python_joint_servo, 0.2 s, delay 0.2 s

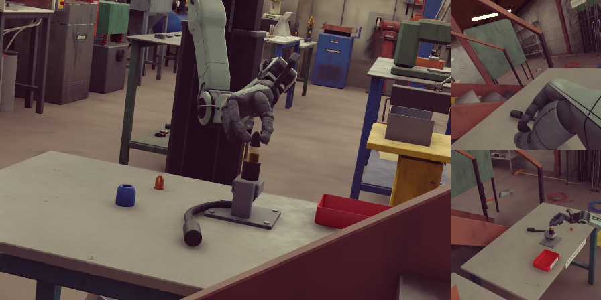R joints -46 27 95 -44 -72 110, 678 425 168, 64 56 -53, 66 -75 0, 8, tips 20 36 149, 21 75 150, 8 52 90, -14 48 79. Torso joints 559. Camera 2093 900 458, -91 -35 -21, -38 92 13
arm.servo_j([-0.811, 0.465, 1.655, -0.767, -1.257, 1.926])
arm.gripper.move(0.008)
arm.move_thumb(0.020, 0.036, 0.149)
arm.move_index(0.021, 0.075, 0.150)
arm.move_middle(0.008, 0.052, 0.090)
arm.move_ring(-0.014, 0.048, 0.079)
torso.move(0.559)

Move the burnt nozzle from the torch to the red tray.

arm.servo_j([-0.810, 0.465, 1.654, -0.766, -1.257, 1.925])
arm.gripper.move(0.003)
arm.move_thumb(0.020, 0.042, 0.147)
arm.move_index(0.022, 0.069, 0.149)
arm.move_ring(-0.014, 0.049, 0.078)
